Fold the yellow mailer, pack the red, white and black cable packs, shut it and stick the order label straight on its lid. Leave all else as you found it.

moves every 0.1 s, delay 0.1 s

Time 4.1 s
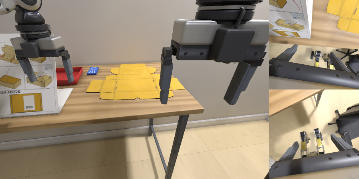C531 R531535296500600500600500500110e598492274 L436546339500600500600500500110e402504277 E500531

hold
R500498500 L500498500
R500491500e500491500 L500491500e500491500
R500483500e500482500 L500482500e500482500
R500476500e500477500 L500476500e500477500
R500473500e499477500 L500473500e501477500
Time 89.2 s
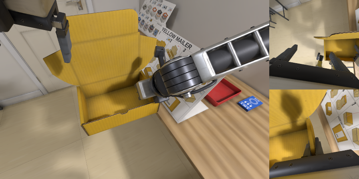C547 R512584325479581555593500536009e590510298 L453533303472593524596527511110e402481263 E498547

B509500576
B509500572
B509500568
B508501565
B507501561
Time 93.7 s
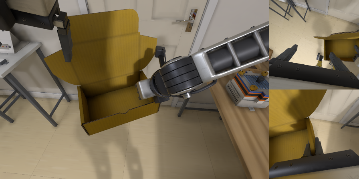C547 R513584325479581555593500536009e590510296 L454533303472593523596527511110e403481260 E498547

B540500497
B533500497
B527500498
B520499498
B513500499
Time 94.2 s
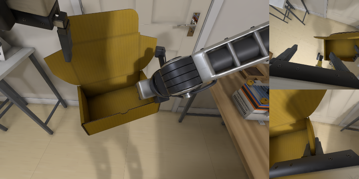C547 R513584325479581555593500536009e590510297 L454533303472593523596527511110e403481262 E498547

B506500499
B502500496
B501500486
B503500474
R501500500 L501500501 B505500462
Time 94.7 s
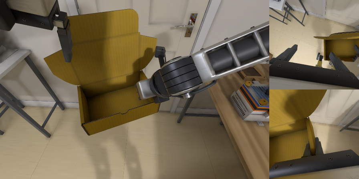C547 R513584325479581555593499536009e589510300 L454533303472593524596527511110e402481262 E498547

B507500452
R501500500 B508500443
L501500500 B508499436
R501500500 B509499429
B510499424
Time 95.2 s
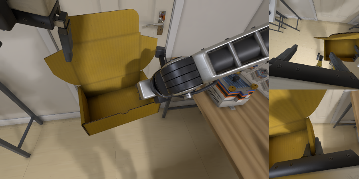C547 R513584325479581555593499536009e588510300 L454533303472593523596527511110e402481260 E498547

B510499422
L500500501 B510499421
B510500422
B510500424
B509499429
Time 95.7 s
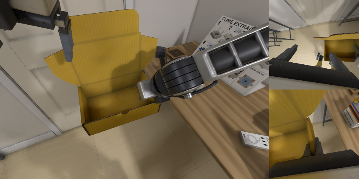C547 R513584325479581555593500536009e588510300 L454533304471593523596527511110e402481260 E498547

B508499435
B507500443
B506500452
L499500499 B505500463
R499500500 B503500474
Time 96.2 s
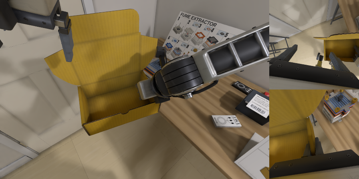C547 R513584325479581555593500536009e589510299 L454533304471593523596527511110e403481262 E498547

B502500486
L498500499
R499499500
hold
hold
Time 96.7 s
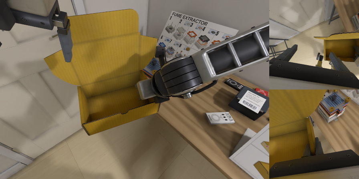C547 R513584325479581555593500536009e590510298 L454533303472593523596527511110e403481263 E498547

R500500500
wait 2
B500500498
B500500492
B501500482
B502500471
R501500500 B502500461
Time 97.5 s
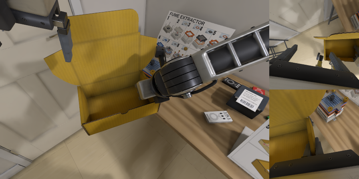C547 R513584325479581555593499536009e590510299 L454533303472593524596527511110e403481263 E498547

L501500501 B502500452
R501499500 B502500443
L501500500 B503500436
R501500500 B504500430
B504500426
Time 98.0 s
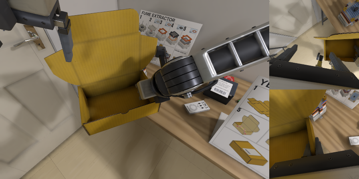C547 R513584325479581555593500536009e590510298 L454533303472593523596527511110e403481263 E498547

B503499422
B503499420
B504500419
B504500419
B504500421
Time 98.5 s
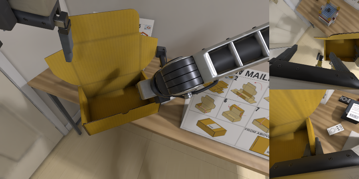C547 R513584325479581555593500536009e590510298 L454533303471593523596527511110e403481263 E498547

B504500425
B503500429
B503499435
B503499442
B502500450
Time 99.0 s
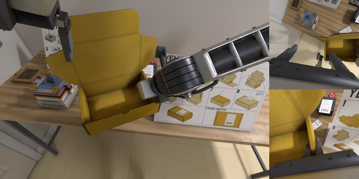C547 R513584325479581555593500536009e590510298 L454533303471593523596527511110e403481263 E498547

B502500459
B501500469
R499500500 B501500479
L499500500 B500500489
R498499500
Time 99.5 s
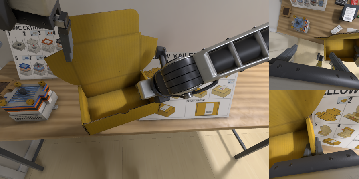C547 R513584325479581555593500536009e590510298 L454533303471593523596527511110e403481263 E498547

L499500499
hold
hold
R505500499
R527500497
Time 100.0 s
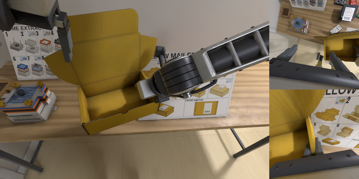C547 R513584325479581555593500536009e590510298 L454533303472593524596527511110e403481263 E498547

R552499494 L498500499499498499497
R565499493 L486502495496487493500
R566499493 L472505491493475487497
R563499492e555515431 L467509490491470485500
R559500491 L472511492491470485496
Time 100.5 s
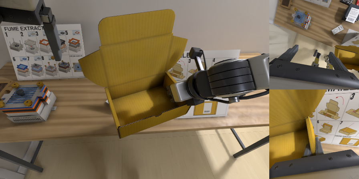C547 R538583323479580555593500536009e615513279 L448534301478597514595518527104e396486260 E498547

R539500493 L480513494491469484500e477522484
L485515496491469484497
L489517498491469484500
L494519499491469485497
R501500500 L501520503494469488500
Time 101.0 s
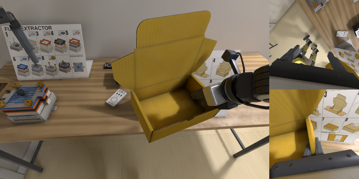C547 R554583320479581555593500536009e628520258 L437542298507599492567502574097e384499252 E498547

L506522510497469492497e494511495
L512528523499468497500
L517534536500468499496
L523539547500469500500e516498535
L527541553500469500497e523499544
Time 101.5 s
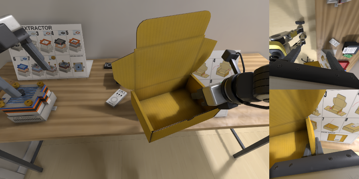C547 R555583320479581555593500536009e628520259 L442556307524597496515500599087e382504254 E498547

L529542553501468500500
L529542549501468500497
L529541543501471500500
L530540539501474500500e533512539
L533540535501476500500e535517537
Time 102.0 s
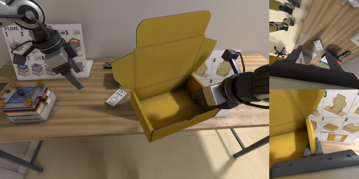C547 R555583320479581555593499536009e628520258 L456578333522597509459501591081e397504277 E498547

L534541532501476500495
L533542529501477500500
R500500500 L530543526501478500500
L524545520501483500500e532532521
L519543515501489500500
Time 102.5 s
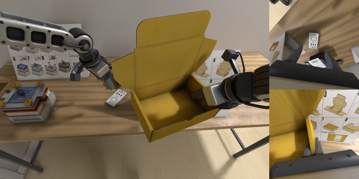C547 R555583320479581555593499536009e628520258 L472600350516597518424501565076e418514295 E498547

L513532509501494500500
L508517505501497500500
L503506502
L501502501
hold
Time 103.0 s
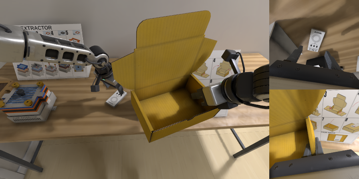C547 R554583320479581555593500536009e628520259 L478614354514597520417500555076e426525299 E498547

L500500500
hold
hold
L500499499
hold
L499499499
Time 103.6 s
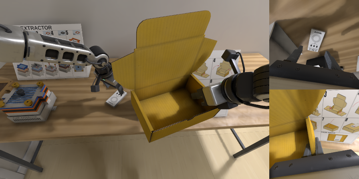C547 R555583320479581555593500536009e628520258 L478614354514597520417500555076e426525299 E498547

hold
hold
hold
L500528501
L499552502
L499546501
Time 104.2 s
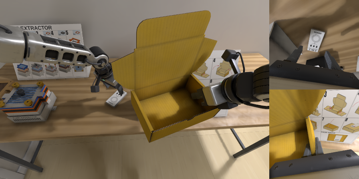C547 R555583320479581555593500536009e628520259 L478618355514597521417500555076e427527300 E498547

L500522501
L501508500
L501503500500500500476
L500500500
hold
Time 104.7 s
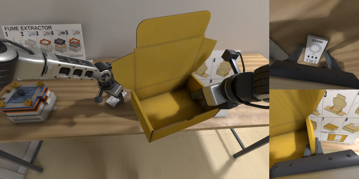C547 R555583320479581555593500536009e628520258 L478631355514597520417500555074e430536300 E498547

hold
L500499500
L500495500
L500488500
L500477500
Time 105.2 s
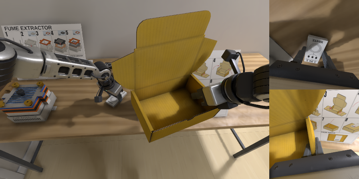C547 R555583320479581555593500536009e628520258 L478629355514597520417500555054e429536300 E498547

L500471500
L500477500
L500488500
L500495500
hold
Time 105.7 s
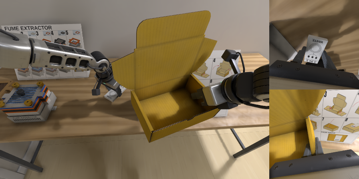C547 R555583320479581555593500536009e628520258 L478619355514597520417500555054e427529300 E498547

hold
hold
L482484489500502500500
L463467477500504500500
L454462470500504500500
L456468465500504500500e446484467
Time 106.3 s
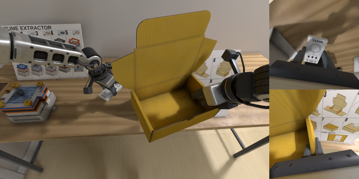C547 R554583320479581555593500536009e628520258 L470612350514597520418500557054e417522296 E498547

L457472461500504501500e445491460
R496500501 L457474457500505501500e448493454
R473502503500498500500e485494533 L458476454499505500500e450500447
R448505506500495500500e469494560 L458480451499505500500
R435509503499494500500 L458486451499505500500e459512436
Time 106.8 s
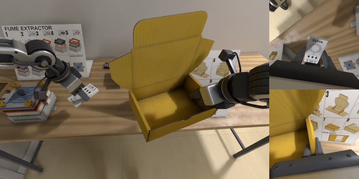C547 R550584321479581555593499537009e625519264 L448597329515597519423500564054e389517274 E498547

R435510499500494501500 L459491449499505500500e465522431
R439512499500494501500 L459495448499505500500
R441513503500494501500 L459496447500505501500
R443518510500494501500 L461498446500505501500
R444521517501493501500 L464499444499506500500
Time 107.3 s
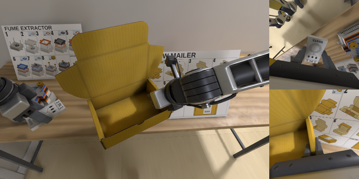C547 R517590322473581552589500546009e599519295 L426592302517597518429500570054e373528235 E498547

R447525524500493500500 L469502442499506500500
R449528528500493500500 L475505444499506500500e524529425
R452530531500493501500 L486504464e519519454
R455531533501493501500 L495502486499502501500
R458533535501494500500 L499501498499501501500
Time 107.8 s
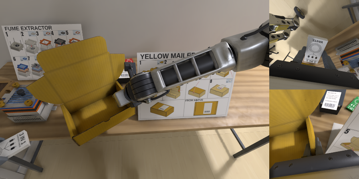C547 R488604334467581548583500556009e572529307 L412593276519597516436500576054e381543198 E498547

R461535536500494500500
R467539534500495500500
R476541531501497501500
R488532520
R498518509
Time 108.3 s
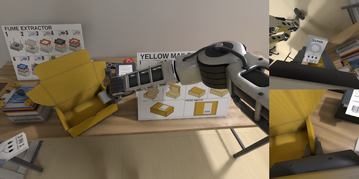C547 R468624350463581545577500564009e548544306 L412593275519597515436500577054e381543197 E498547

R503510503
R502507502
R501504501
hold
hold
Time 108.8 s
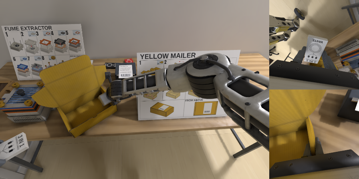C547 R467629352462581545577500564009e545548305 L412593275519597515436500577054e381543197 E498547

R500503501501499500510
R499502500502499501512
R499497500
R501489501500500500508
R502468504496500496500
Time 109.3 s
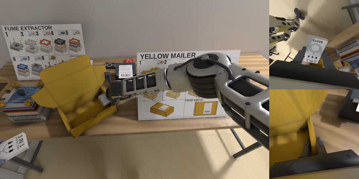C547 R466628352462580545576500565030e545548305 L412593275519597515436500577054e381543197 E498547

R503450504491501493510
R505445499488503492500
R511450491487505493506
R523457478488508495500
R536463466489511497505 L503500503
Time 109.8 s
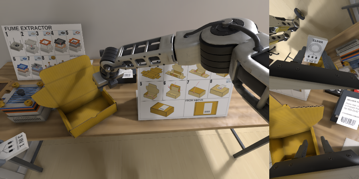C547 R470604350473591532580503560045e547531307 L412593275519597515436500577054e381543197 E498547

R545466463490513498500 L519504520
R548466467490516498507 L536510538
R547466476489523500500e540469491 L543513547500499500500
R546465483489530501506 L542514549
R546463486489534501500 L540514551
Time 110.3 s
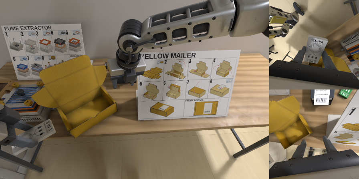C547 R494585334483596521595510530064e568513306 L426597291518597515436500577054e374534221 E498547

R546462488489535500507 L537515553
R546462490489535500500 L535517555
R544465492490533501500 L533519556
R528478495494521501500 L532523554
R511493498497508500500 L529530548
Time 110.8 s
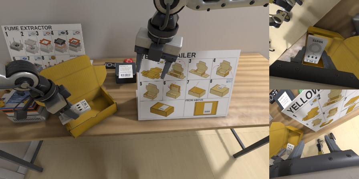C547 R517565329491599510595512469070e587502297 L445606319518597515436500577054e383523265 E498547

R501500501499502499500 L518545530
L506555512
R500500500 L499545502
L498525500
L499510500
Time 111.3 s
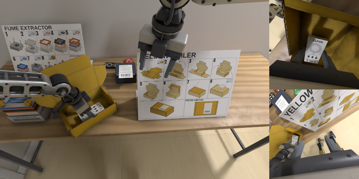C547 R518565328492599509594510466070e588502296 L451628330519597515436500577054e396534282 E498547

hold
hold
hold
R513497495499510500500 L500500500500500500512
R526494489498520500500e520493486 L500497500
R532493486498524500500e524492482 L500480500
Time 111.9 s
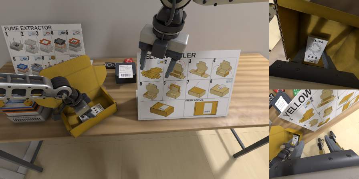C547 R520564328493599509592510461070e590501295 L451630330519597516436500576054e396536282 E498547

R531493486497524500500e523494482 L500462499
R530493487497524500500 L499451496
R531493487497524500500 L498449490
R531493486497524499500 L495456480498502503500
R531493486497524499500 L491465469496504506503e487479482
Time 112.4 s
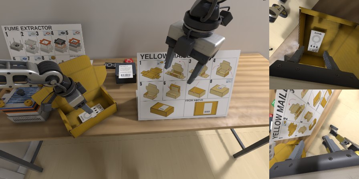C547 R536561321496600507566508425070e603499285 L450611328519597516436500576066e391527276 E498547

R531493487498524499500 L486472456494505508500e486482478
R530493487498524500500 L483477446493506508500e483487472
R530493486497524500500 L481481444493506509500
R530493487497524500500 L480483449494507509500
R531494487497524499500 L482485462496514507500
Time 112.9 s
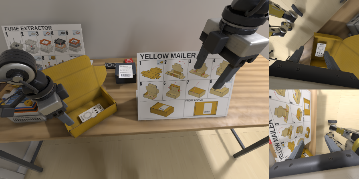C547 R553557314499600503526504404070e615501274 L443595305507600506443499582069e383519263 E498547

R528494488497522499500 L486487474498521505500
R517496492498514500500 L488489482501526504500
R506499497 L488489486502529503500
R500500500500500499500 L487490493503531502500
L488491498503531502500
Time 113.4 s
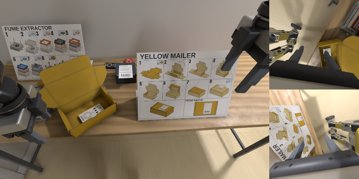C547 R564555309499600500496500400070e622505265 L436588290499600505479495598069e376520249 E498547

L491493496503529502500
L494496493503525502500
L496498493502517501500
L498499496501510501500
hold
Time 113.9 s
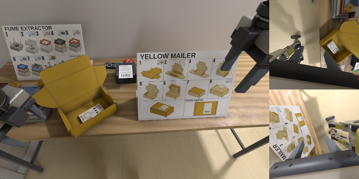C547 R564555309500600500496500400070e621505266 L431585288500599510526490596069e374525239 E498547

L500500500
hold
hold
B501500503
B505500511
B510500523
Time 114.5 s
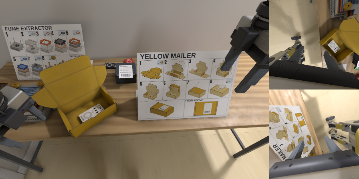C547 R564555309500600500496500400070e621505266 L431585287499599511530490595069e374525238 E498547

B515501535
L499500500 B519501546
R499500501 B524501555
B527501563
B530502570
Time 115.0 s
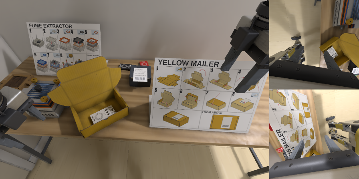C547 R564555309500600500496500400070e621505266 L431585287499599511530490595069e374525238 E498547

Re499496498 L499501500 B532502575
B533502578
B533503579
R500500500 B533503577
B532502574
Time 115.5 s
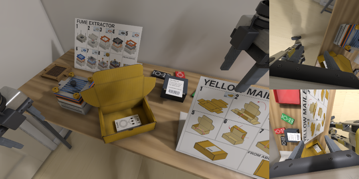C547 R564555309500600500496500400070e621503265 L431584287499599511530490595069e374525238 E498547

B529502569
B526502562
B523501553
L500500500 B519500544
R501500499 B514500533
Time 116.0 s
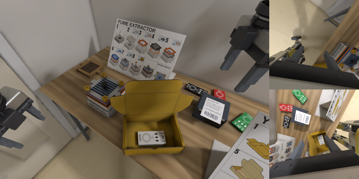C547 R564555309500600500496500400070e621503265 L431585287500599511530490595069e374525238 E498547

B509500521
B504500509
R501500499 L501500500
hold
hold
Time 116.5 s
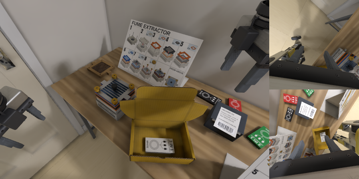C547 R564555309500600500496500400070e621503265 L431585287499599511530490595069e374525238 E498547

hold
R509509523501510502500
R519519545501519504503
R525526553501523504500
R525527550502523504500
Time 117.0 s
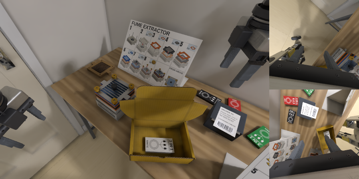C547 R568558318497600501483500402074e621505267 L431585287499599511530490595069e374525238 E498547

R526529544502523504500e496507511
R528532541502523504503e496509511
R530534537502521504500e499519511
R532536533502518503500
R535539528502513501500
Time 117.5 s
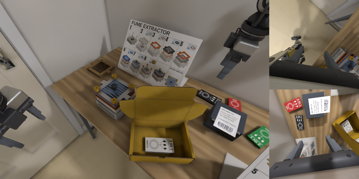C547 R582574341491599505445499417076e619512274 L431584287499599511530490595069e374525238 E498547

R536542524501508500500
R532546520501506500500
R526549517501506500500
R516549513
R508546511
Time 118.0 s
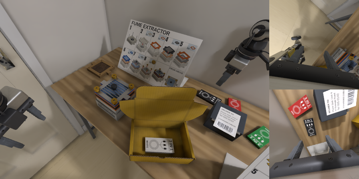C547 R599597353491599508431499427076e616522281 L431585287499599511530490595069e374525238 E498547

R503533507
R501518504
R501506502
hold
hold
